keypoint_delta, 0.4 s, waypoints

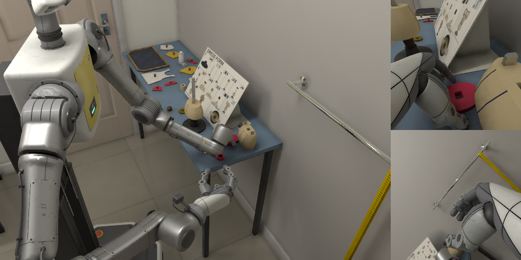R 55 756 707, 1 3 100, 100 -4 -1, 37, tips 14 24 134, 26 77 135, 7 77 135, -11 43 71. L 155 1098 1244, 47 85 26, 49 0 -87, 49, tips 11 -6 134, 16 -95 135, 6 -47 80, -11 -43 71. Base. Camera 1916, -1 64 77, 100 1 0

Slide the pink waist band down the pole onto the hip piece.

R500500500495500500504500500t500501500i500500500r500500500 L500502500496501505502501495t501495500i500506500m501500501r500499500 B500500500
